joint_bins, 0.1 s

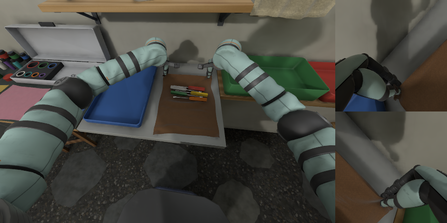R joints 77 30 -40 69 58 -88 69, 720 -106 43, 4 0 -100, 100 1 4, 0, tips 12 33 106, 18 41 105, 4 41 106. L joints 85 38 -59 71 66 -80 77, 718 111 43, 5 1 -100, -100 -1 -5, 0, tips 12 -35 104, 18 -43 106, 5 -40 105. Torso joints 141. Base. Head 9 41. Camera 214 12 455, 54 11 -83, 14 -99 -4

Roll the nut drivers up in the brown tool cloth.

127 130 129 135 128 124 132 2 128 128 128 128 128 128 128 128 128 128 131 128 135 127 125 133 0 128 128 128 128 128 128 128 128 128 128 128 128 128 128 128
